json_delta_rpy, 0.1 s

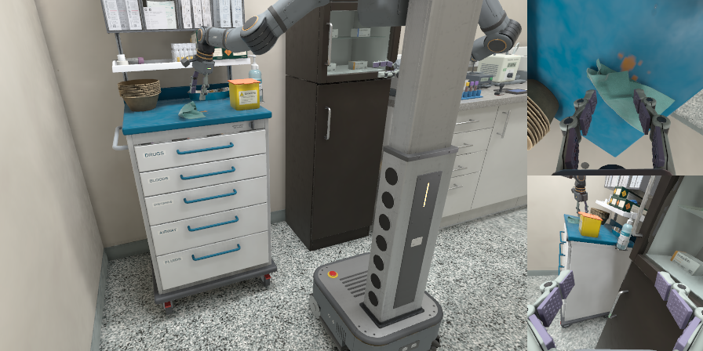R 416 -211 1117, 43 90 -7, 88 -40 26, 106. L 520 589 1065, 27 23 -94, -84 -42 -34, 53. Camera -858 805 1297, 86 -31 -41, -35 -94 -3

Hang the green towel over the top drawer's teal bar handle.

{"left": {"position": {"x": -6.4, "y": 0.0, "z": 1.8}, "rotation": {"roll": -1.4, "pitch": -0.8, "yaw": 3.7}}}
